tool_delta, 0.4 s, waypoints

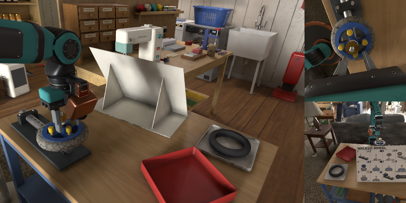R -219 357 527, 0 100 0, 63 0 78, 44. Camera 488, 3 45 89, 100 -7 0

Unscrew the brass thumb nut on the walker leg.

R514500440500500550500
